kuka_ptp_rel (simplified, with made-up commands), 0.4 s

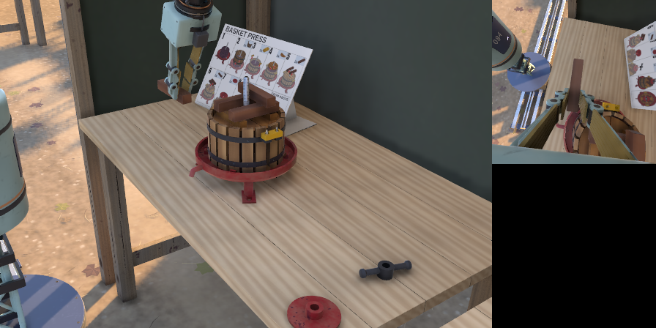R joints 33 31 122 25 43 33, 545 -225 1004, -2 35 -94, 100 5 0, 27. Torso joints 153. Camera -70 -1513 1531, 47 74 -47, 84 -54 0

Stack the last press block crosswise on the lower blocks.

PTP_REL {A1 3.38, A2 1.99, A3 -11.20, A4 -3.92, A5 8.97, A6 3.31}
GRIP(0.1)
